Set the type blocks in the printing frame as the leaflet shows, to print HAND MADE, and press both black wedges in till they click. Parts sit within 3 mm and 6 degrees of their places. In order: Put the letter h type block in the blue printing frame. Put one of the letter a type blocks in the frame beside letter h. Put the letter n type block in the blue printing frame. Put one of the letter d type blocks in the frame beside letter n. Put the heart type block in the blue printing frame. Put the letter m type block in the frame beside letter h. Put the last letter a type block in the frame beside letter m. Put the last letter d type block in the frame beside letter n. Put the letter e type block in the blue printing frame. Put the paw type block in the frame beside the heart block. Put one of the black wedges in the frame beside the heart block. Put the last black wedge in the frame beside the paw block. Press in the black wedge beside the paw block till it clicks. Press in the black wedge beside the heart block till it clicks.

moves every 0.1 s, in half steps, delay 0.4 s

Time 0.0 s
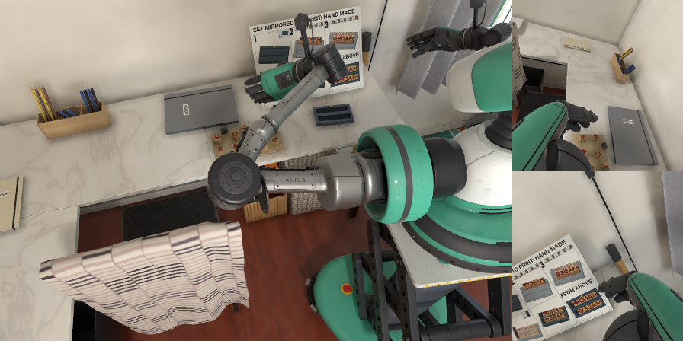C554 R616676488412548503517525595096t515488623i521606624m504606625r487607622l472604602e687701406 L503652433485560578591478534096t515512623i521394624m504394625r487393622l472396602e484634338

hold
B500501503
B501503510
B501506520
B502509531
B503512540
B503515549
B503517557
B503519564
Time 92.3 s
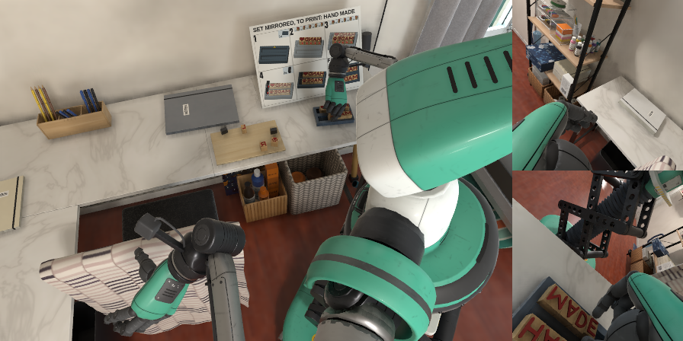C554 R558735477478597497511499401015t515525624i515566625m506545563r490543556l478542551e620672447 L438652298429560536529478593096t515512623i521394624m504394625r487393622l472396602e502634225

R400498444500518532500m500500504r500497504l501499506
R409500429502518535500r500498504
R410504423502518535500m500500502l501499504
R408512427502518528500m500500502l500500502
R408520434502514518500m500500502r500500502
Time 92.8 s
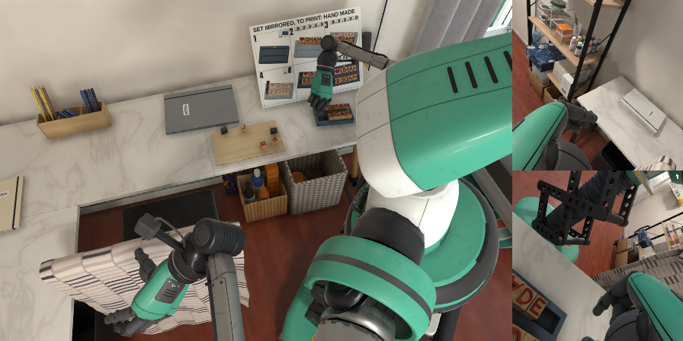C554 R537727472464593499502499400017t515524624i515569625m506544569r490542560l478540555e616678446 L438652298429560536529478593096t515512623i521394624m504394625r487393622l472396602e502634225

R422522449501510509500m500500502
R443520466500506500500m500500502r500501501
R469514482m500500502
hold
hold
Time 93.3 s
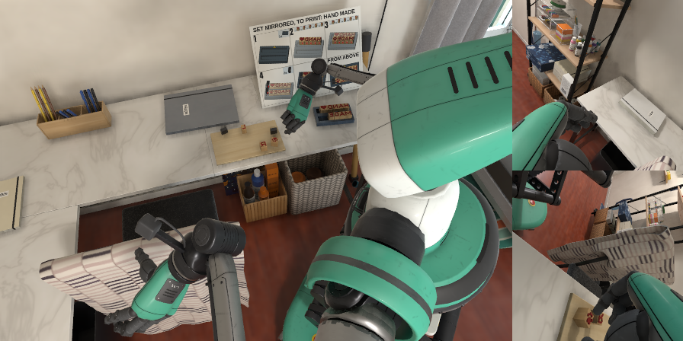C554 R512729453444583507487500401017t515524624i515569625m506543572r490539565l479539559e613688441 L438652298429560536529478593096t515512623i521394624m504394625r487393622l472396602e502634225

hold
R499506496
R496514493500498500500
R497520495
R500520500
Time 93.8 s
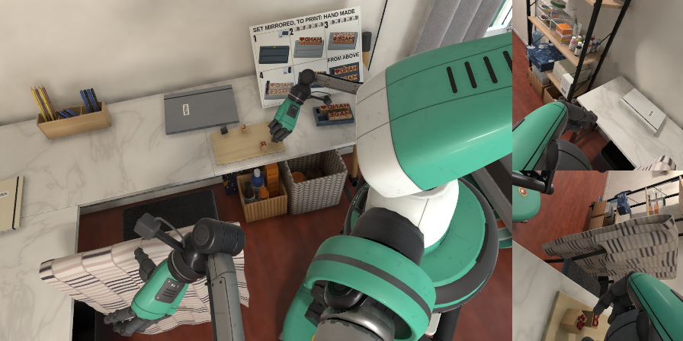C554 R506732450445583508486500401017t515524624i515569625m506543574r490540566l479539559e609690440 L438652298429560536529478593096t515512623i521394624m504394625r487393622l472396602e502634225

R503518501
R502514499
R500508500
hold
hold
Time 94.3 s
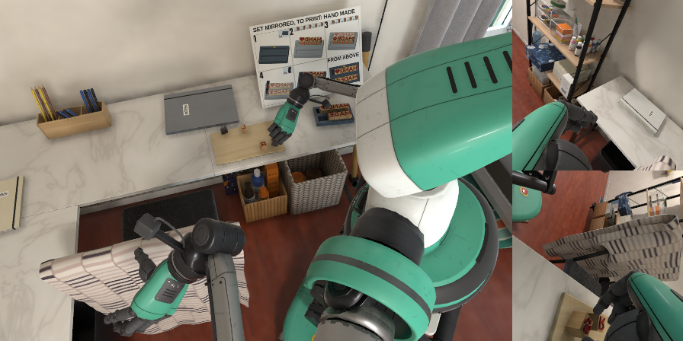C554 R506736449445583508486500401017t515524624i515569625m506543574r490540566l479539559e609692439 L438652298429560536529478593096t515512623i521394624m504394625r487393622l472396602e502634225

hold
Rt500505500i500497500
hold
Rt500505500i500497500
Rt500505500i500497500
Ri500496500
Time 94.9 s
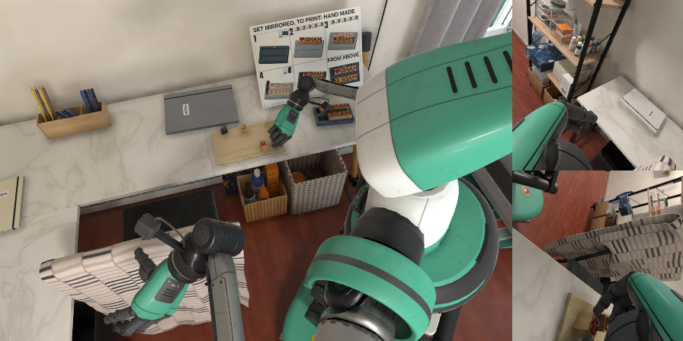C554 R506738449445583508486500401016t515525625i515569625m506543574r490540566l479539559e609692439 L438652298429560536529478593096t515512623i521394624m504394625r487393622l472396602e502634225

Rt500501499i500499500
Rt500505498i500495499m500500499r500500499l500500499
Rt501510497i501491497m500500497r500500497l501500497
R500484500t501511497i502490497
R500454500i502489497m500500497r500500497l501501497
R501438504501512504500t501511497m500500497r500500497
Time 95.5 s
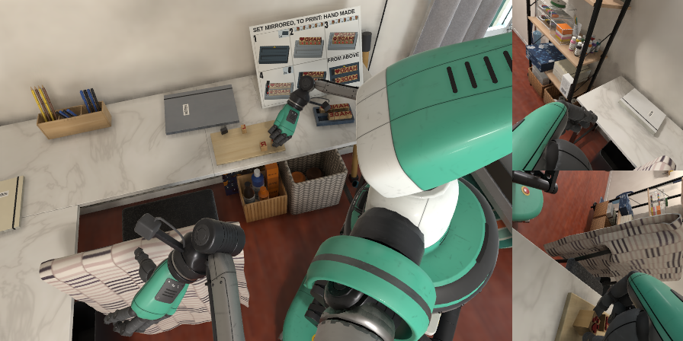C554 R506737449445583508486500401010t515530624i515566626m506543574r490540566l479539559e609692439 L438652298429560536529478593096t515512623i521394624m504394625r487393622l472396602e502634225

R501440512501534509500m500500497l500500498e547474505
R501450516503550512500m500500497r500500497l500500498
R500462517504554514500
R498472518507556514500m500500497r500501497l500501498
R497474521509558513500e541494482
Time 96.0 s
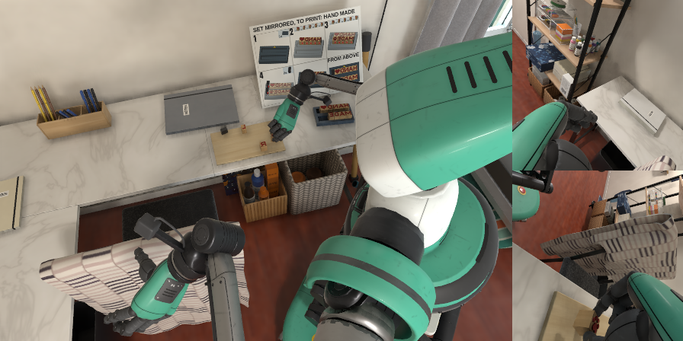C554 R506728450444582512479500402008t515531624i516565625m506543569r490540561l479540555e614688440 L438652298429560536529478593096t515512623i521394624m504394625r487393622l472396602e502634225

R496474519511558512500e528510477
R496474519512556511500m500501498r499501499l500501498e511534466
R498474518512558511500e492560455
R501478519512560507500e472576447
R504484517507560503500m500501499r500501499e455578444
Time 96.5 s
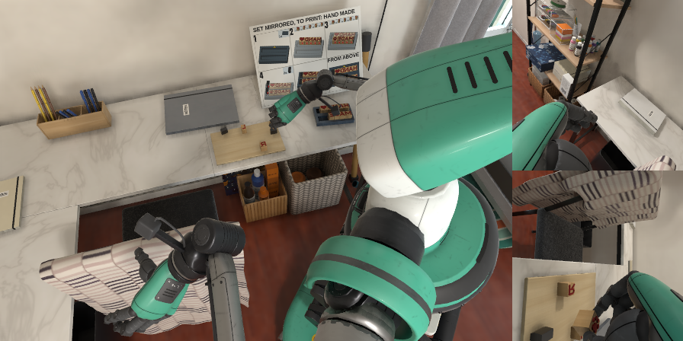C554 R506719457450574545433500426008t515531624i516565625m507543565r490541557l479541553e626686436 L438652298429560536529478593096t515512623i521394624m504394625r487393622l472396602e502633225

R508490512501560502500
R516502506494560499500
R526512502488560496500
R531518499482558498500
R531520496481558501500
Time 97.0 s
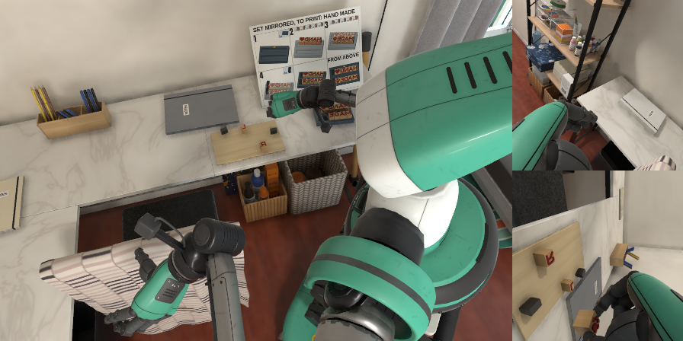C554 R507713463478567571404499471009t515531624i516565625m506545563r490542556l478542551e618703423 L438652298429560536529478593096t515512623i521394624m504394625r487393622l472396602e502634225

R531520496481558503500
R532520498481556503500
R533520499480556506500
R533520499481558508500
R536520500484558508500
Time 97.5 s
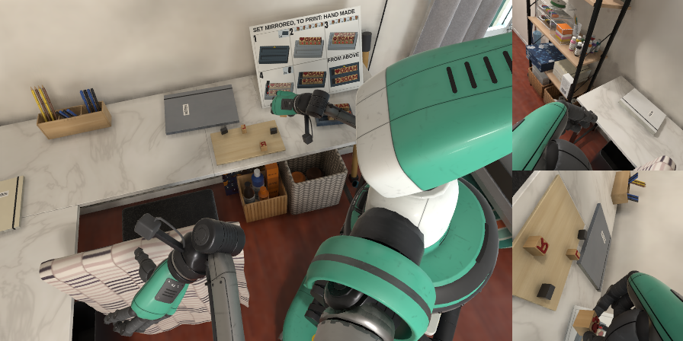C554 R516716463515577562403499525009t515531624i516565625m506545563r490542556l478542551e606713412 L438652298429560536529478593096t515512623i521394624m504394625r487393622l472396602e502634225

R540520502487556509500
R547522512490558507500
R557526524496560501500
R567526539503558493500
R576526552506556487500
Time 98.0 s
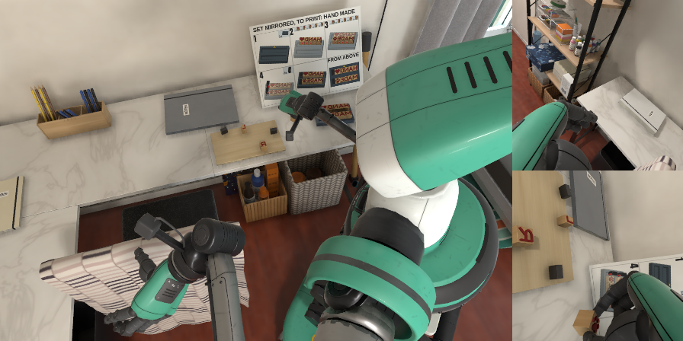C554 R526722463534587535429499570009t515531624i516565625m506545563r490542556l478542551e598717403 L438652298429560536529478593096t515512623i521394624m504394625r487393622l472396602e502634225

R570524554503550483500
R557520546502538484500
R536512529502524489500
R515504512501510494500
hold
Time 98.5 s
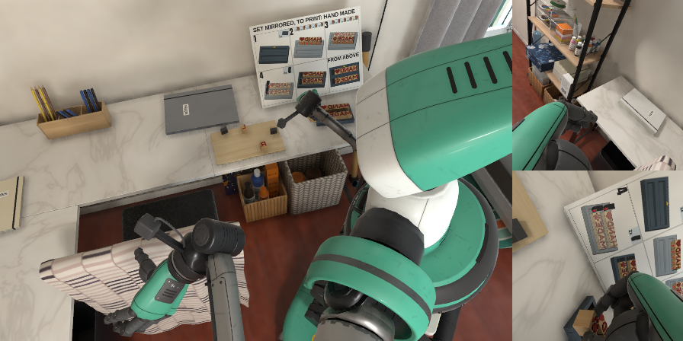C554 R544728472549586513475499597009t515531624i516565625m506545563r490542556l478542551e594718402 L438652298429560536529478593096t515512623i521394624m504394625r487393622l472396602e502634225

hold
Rt502510497r500501500
hold
hold
R503500501502502499500
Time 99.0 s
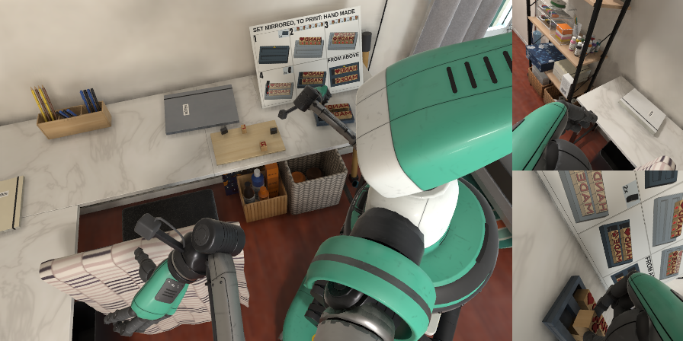C554 R551731476555583506490500599009t515531624i516565625m506545563r490542556l478542551e593717404 L438652298429560536529478593096t515512623i521394624m504394625r487393622l472396602e502634225

R506502501
R503512501503502501500
R500522500
R502522499
R503518501
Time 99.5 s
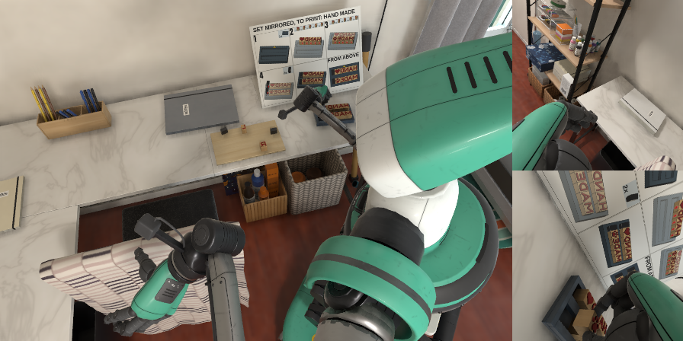C554 R552731477556583506491499600009t516531624i516565625m506545563r490543556l478542551e593717404 L438652298429560536529478593096t515512623i521394624m504394625r487393622l472396602e502634225

R506514501
R507512500
R506510498
R506510498
hold
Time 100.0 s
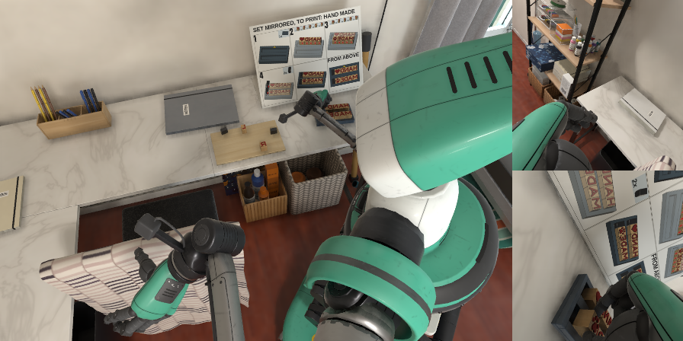C554 R552736477556583507491498600009t516531624i516565625m506545563r490543556l478542551e594718402 L438652298429560536529478593096t515512623i521394624m504394625r487393622l472396602e502634225

hold
hold
R501500497t500504499i500494499
R501498497t500499500i500499500
R502496496i500501500
R502496496t500498500i500501500
